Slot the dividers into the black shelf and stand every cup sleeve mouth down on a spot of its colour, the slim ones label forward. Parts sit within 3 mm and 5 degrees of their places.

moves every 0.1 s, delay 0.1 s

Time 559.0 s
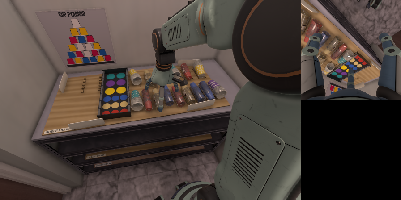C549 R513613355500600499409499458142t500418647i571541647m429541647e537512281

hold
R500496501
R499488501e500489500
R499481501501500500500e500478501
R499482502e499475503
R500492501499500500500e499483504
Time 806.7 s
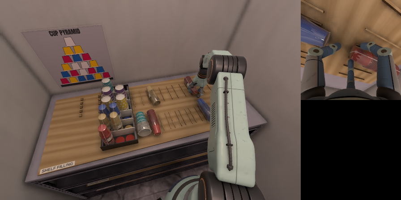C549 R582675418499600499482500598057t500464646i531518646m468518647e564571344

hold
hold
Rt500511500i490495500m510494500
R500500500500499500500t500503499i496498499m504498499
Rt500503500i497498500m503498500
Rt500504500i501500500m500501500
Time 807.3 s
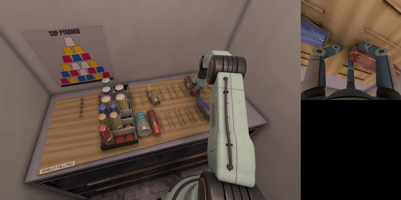C549 R582675418499600500481500598047t500469646i527516646m472515647e564571344

Rt500504500
Rt500504500
R501501500t500501500i497499499m503499499
Rt500503499i493496498m508496498
hold
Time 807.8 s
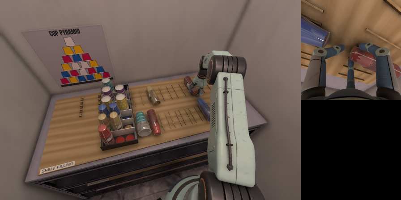C549 R582675418499600500481500598043t500474646i527515646m473516646e564571344

R500499500t500503499i493497498m507496498
R499496500
R499490502
R499481505
R498472510501500500500
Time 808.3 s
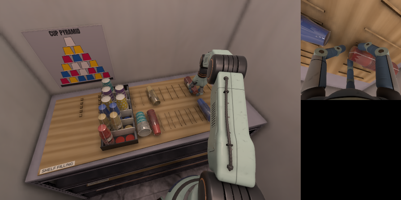C549 R582671419499600500481500598039t500476645i527513646m473513646e563570344

R496464517506500501500
R495459525514500503500
R494461533523500505500
R492469538530500506500
R490477544533500507500
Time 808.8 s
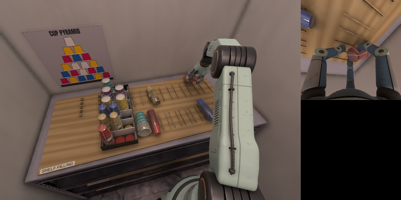C549 R579653433494596526482474595039t500476645i527513646m473512646e563561340

R491485547532500507500
R493492548526500505500
R494495545519501503500
R493487536511500502500
R495475523
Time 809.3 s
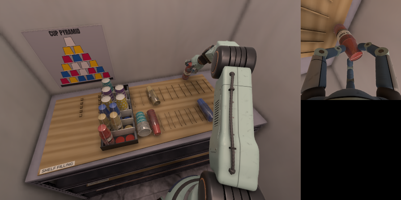C549 R574643460486574566487432572039t500477645i526513646m474512646e563563341

R497463511502500500500
R499458503
R500464501
R500479500
R500491500
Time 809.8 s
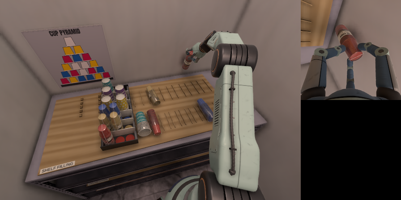C549 R573626463486573567486431571039t500477645i526513646m474512646e562559339

hold
hold
hold
hold
hold
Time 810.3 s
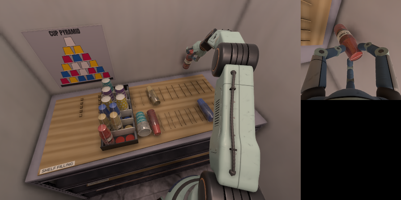C549 R573625463486573567487431571039t500477645i526513646m474512646e562558339

hold
hold
hold
hold
hold
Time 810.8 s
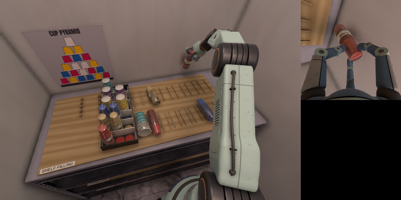C549 R573625463486573567487431571039t500477645i526513646m474512646e562558339

hold
hold
hold
hold
hold
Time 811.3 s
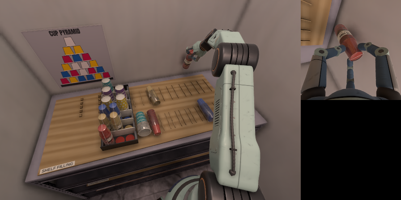C549 R573625463486572567487431571039t500477645i526513646m474512646e562558339

hold
hold
hold
hold
hold
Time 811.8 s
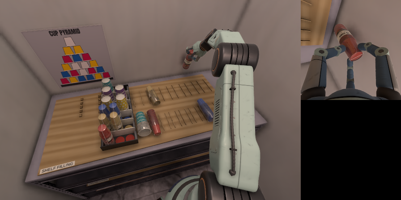C549 R573625463486572567487431571039t500477645i526513646m474512646e562558339

hold
hold
hold
hold
hold
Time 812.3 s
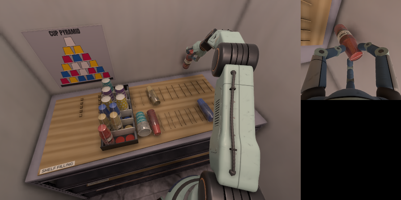C549 R573625463486572567487431571039t500477645i526513646m474512646e562558339

hold
hold
hold
hold
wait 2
R496500494
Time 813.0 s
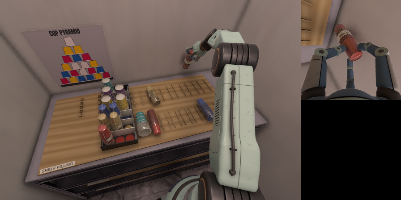C549 R573625463486572567487431571039t500477645i526513646m474512646e562558339

R492499486500499500500
R485498473499497500500
R480498462499494500500
R477497451498488499500
R475496445497481499500
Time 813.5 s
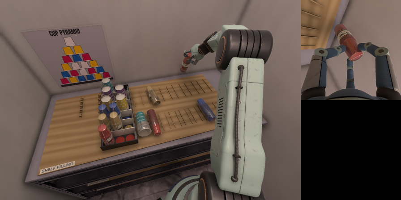C549 R565624450482573566481432570039t500477645i526513646m474512646e559546332

R474495444495473499500
R474494446494466498500
R472494448495463497500
R468495448495462496500
R465495448495462495500
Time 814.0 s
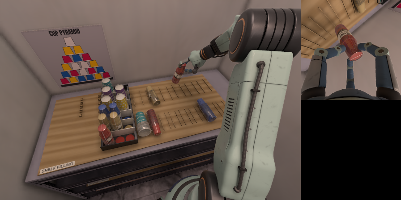C549 R550621419454578542442438553039t500477645i526513646m474512646e558532319

R464495450496463495500
R462495451497464495500
R460496452497465495500
R460496453498467495500
R460496452499468495500
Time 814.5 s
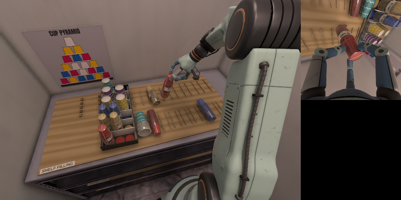C549 R529619391447585505416447507039t500477645i526513646m474512646e551526313

R459496452499469495500
R459496453499470496500
R458496453500470496500
R458497454501472496500
R457497453502472496500
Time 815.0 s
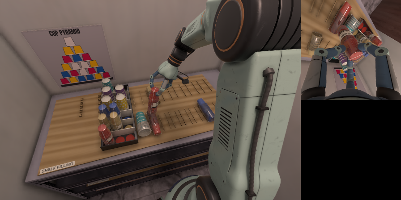C549 R507617364460589478421454459039t500477645i526513646m474512646e540520303

R456497454502473497500
R454497456502476497500
R454498459502480498500
R450498467501484499500
R447500475500488499500
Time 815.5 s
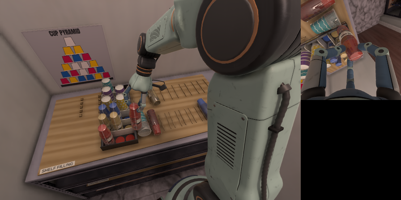C549 R482616340477592468445461426039t500477645i526513646m474512646e531515292

R453505484500493500500
R462510491
R478513496500500501500
R493514499
R499512500
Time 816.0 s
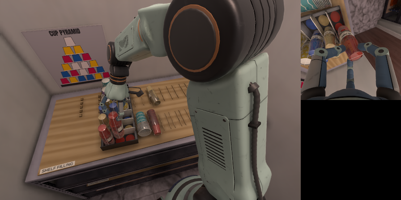C549 R463620333481592467452462421039t500477645i526513646m474512646e521518293

R500507501
R500503501
hold
hold
hold
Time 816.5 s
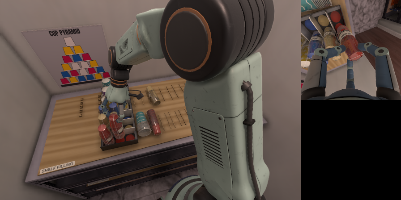C549 R463623333481592467452462421039t500477645i526513646m474512646e520519295

hold
hold
hold
hold
hold
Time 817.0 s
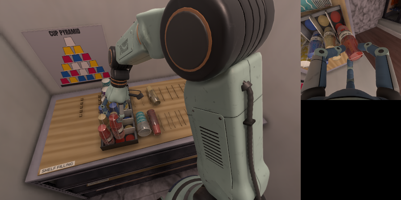C549 R463623333481592467452462421039t500477645i526513646m474512646e520519295

hold
hold
hold
hold
hold
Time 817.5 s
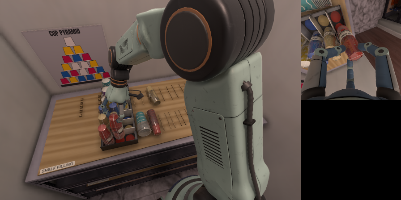C549 R463623333481592467452462421039t500477645i526513646m474512646e520519295

hold
hold
hold
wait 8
R499503501
R497507502
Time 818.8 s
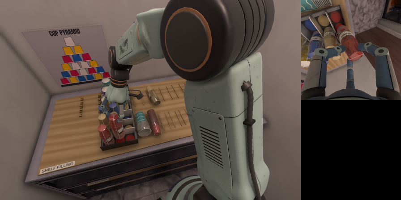C549 R463623333481592467452462421039t500477645i526513646m474512646e520519295

R496510502
R496513501
R496517500
R496520499
R497521500
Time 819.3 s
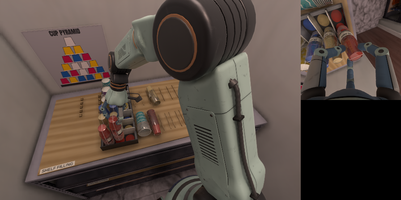C549 R461631334481592467452462421039t500477645i526513646m474512646e516523299

R499521500501501500500
R500518500
R500514500
R500510500
R500506501
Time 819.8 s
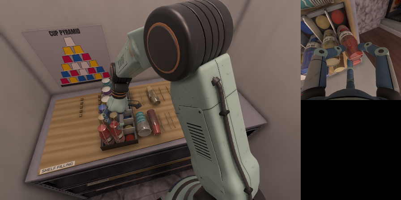C549 R460640334481593468451462421039t500477645i526513646m474512646e514526302

R500503500
R500501500
hold
hold
R500500500
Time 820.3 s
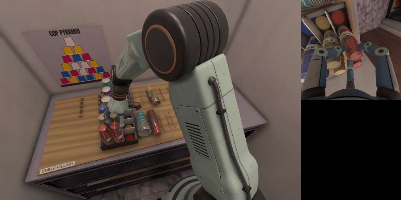C549 R460642334480593468451462421039t500477645i526513646m474512646e513526303

hold
R500501500t500499500i494499499
R500502500t500495501i498501500m502502500
Rt500491501i502504500m498504500
Rt500490501i504505500m496505500
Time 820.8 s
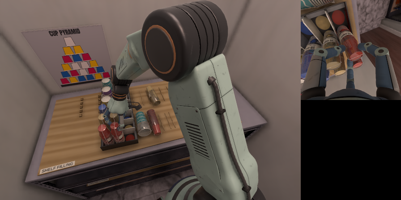C549 R460642334480593468451462421041t500474646i527513646m473513646e513526303

R501500501m496504500
hold
hold
hold
R500496500
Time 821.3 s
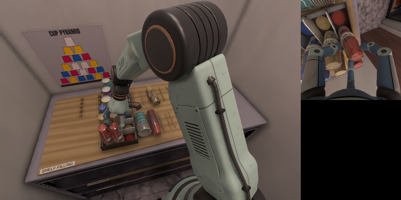C549 R460642334480593468451462421054t500465646i531518646m469518646e513526303

R501490500
R505484500
R511481501500502499500
R524486502500510497500
R536494503499520494500
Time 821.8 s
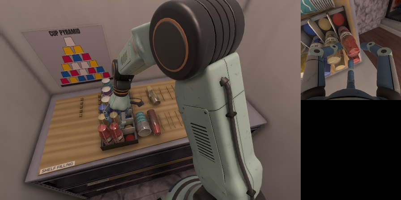C549 R464635334480593469448463423055t500465646i531518646m469518646e516523300

R542501504497533490500
R542505504495543487500
R540507503492546486500
R540508504490548487500
R541510504488548490500
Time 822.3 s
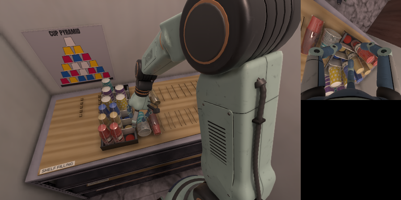C549 R486637337480594474405474481055t500465646i531518646m469518646e527518296

R540511504487548493500
R540512504485548495500
R540514504484548498500
R539516503485547501500
R537519502486546504500
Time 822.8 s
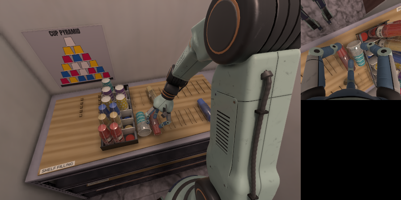C549 R508643339463589473429491570055t500465646i531518646m469518646e536519301

R532524501490537505500
R526529501493527504500
R514529500496515502500
R501524499
R496516498
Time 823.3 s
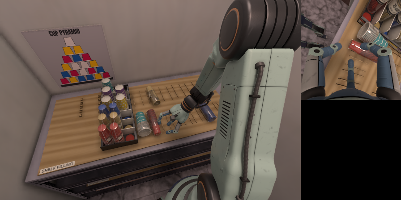C549 R520658340445582485474501597055t500465646i531518646m469518646e548527314

R497508499
R499503499
R500501500
hold
hold
R498504500t500501500i499499500m502499500
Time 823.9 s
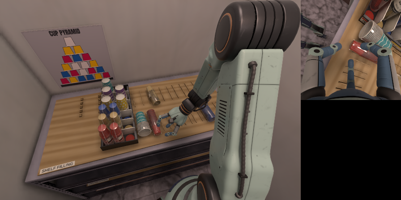C549 R519661339446583485474501597055t500465646i531518646m469518646e547528316

R495510499t500505499i494496499m506497499
R491519498t500501500i499499500m501500500
R487525497t500504499i495497499m505497499
R488524497t500501500i499499500m501499500
R490519498t500504499i495497499m505497499
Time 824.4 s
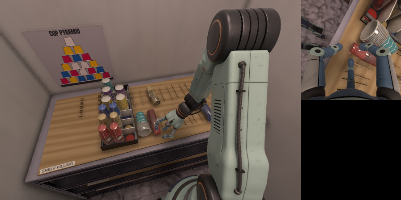C549 R515670338446583484474501596046t500469646i527515646m473516646e545535324

R494513498t500498501i502501501m498501501
R496508498t500498501
R498504499i503503501
Ri501503501
hold
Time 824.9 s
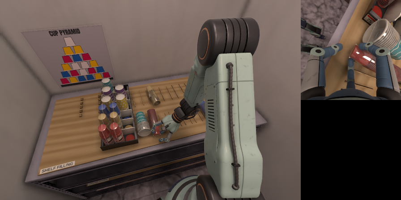C549 R512675337446583485474501597048t500468647i529515646m472516646e543538327

hold
hold
R499501499500502500500t500505500m504498500
R498501498500503500500i499500500
R499501498t500505500m504498500
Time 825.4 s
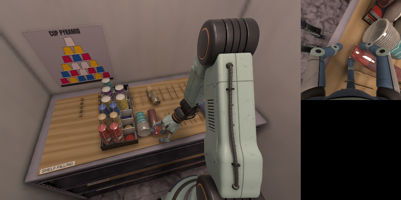C549 R512675337445583486476501597047t500470647i529516647m473515647e543538326

Rt500501500i498499500m502499500
Rt500503499i494497498m504498498
Rt500504499i492496498m506497498
Rt500505499i491496498m507496498
Rt500503499i492497498
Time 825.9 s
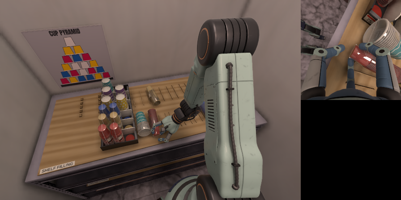C549 R512675337445583486476501597040t500476646i528515647m476513646e543538326

R499496500500502500500
R498489502499505499500i493498498
R497479505497509498500
R496470509497513497500
R492461517499518494500
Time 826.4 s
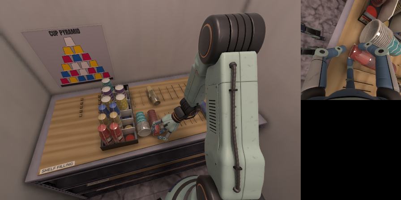C549 R511669338446584489487504599037t500478645i527513646m476511646e542531319

R489457524501522490500
R487460530503522487500
R486466534503520485500
R486471538503516484500
R487476538502512484500
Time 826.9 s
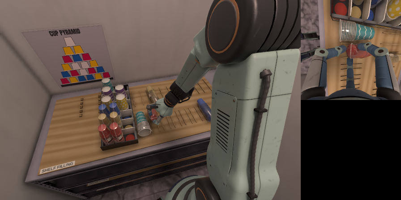C549 R505648354466594509524499597035t500478645i526513646m477510646e535518299

R488471530502510483500
R492460518502508481500
R497454505505506481500t500502500i496498499m504499499
R502453495508504482500
R507461481511502487500t500498501i501501501m499501501
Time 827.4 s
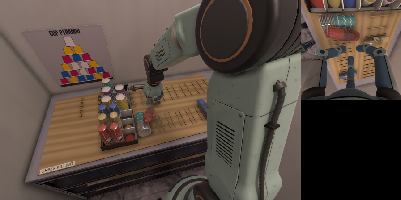C549 R502628365501598518534483592027t500479645i520511645m483510645e531514288

R513473465512501491500t500496502i502501502m495503502
R517484456511500494500
R518491454510500496500
R515497462507501498500t500499500
R510499474503501499500
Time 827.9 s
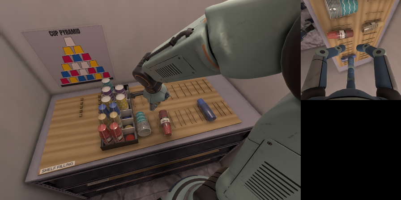C549 R510617345514591538532459586033t500476647i522512646m478513646e544507263

R505499487500500499500
R502500496
hold
hold
hold
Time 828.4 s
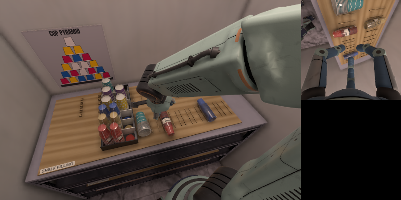C549 R512616340515591540531458585034t500475647i522512646m478513646e546507260

R500501500t500499500i501501500m499501500
R502507500499500500500t500488500i510506500m490506500
R504514500497498499500
R507525501489492497500m492504500
R510537501480486494500
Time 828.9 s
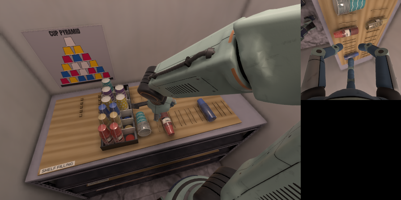C549 R513621340515592536528461588053t500465647i529517647m470517646e543508265

R513548501471481488500
R514554501467477484500
R513555501469477482500
R512549499477481483500
R511537497487489490500
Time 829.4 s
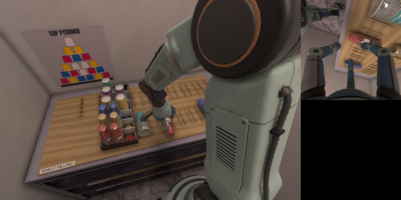C549 R521648339534594493489511599057t500463647i532518646m468518647e523521300

R509527497495496496500
R506517498
R503509499
R501503500
hold
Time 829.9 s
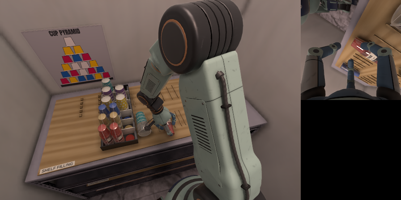C549 R524659338541590488484520597057t500463647i532518646m468518647e520526307

R500500500
hold
R500501500
R502505500
R504510499
R508519499
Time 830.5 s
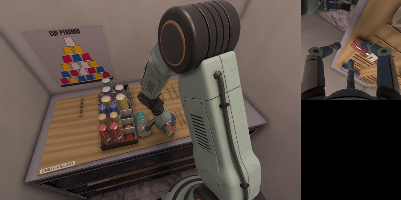C549 R525661338541590488484520597057t500463647i532518646m468518647e520527308

R510526499
R509526498
R507521498
R505515498
R503508499
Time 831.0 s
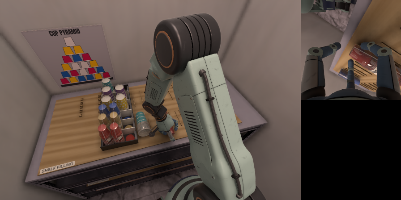C549 R530673337541590488484520597057t500463647i532518646m468518647e518534316

R502504500
R501501500
hold
hold
R499500499500499500500t500506500i495497500m505497500
R499500499500498500500t500502500i498499500m502499500
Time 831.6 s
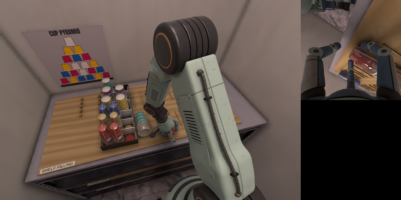C549 R530674337541591488484520597057t500463647i532518646m468518647e518535317

Rt500505499i494496499m506497499
Rt500505500i496498500m504498500
Ri496498500m504498500
Rt500504500i501501500m499501500
Rt500502500i499500500m501500500
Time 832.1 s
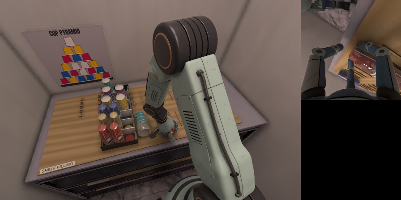C549 R530674336541591489482520596045t500471647i528515647m472515647e517535317

Rt500503499i494497498m506497498
R500501500t500504499i492496498m508496498
R500500500i492496498m508496498
R500496501500499500500t500502499
R500490502500497500500
R500481505499495500500
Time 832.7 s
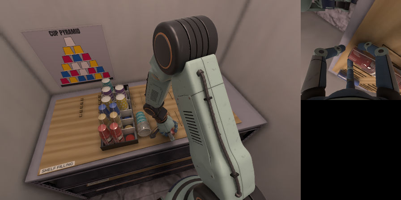C549 R530674337541591489481520596040t500476645i527513646m473513646e518535317

R499472509499492501500
R497464516502487505500
R497459523506483509500
R496460531508483512500
R494465536508484515500
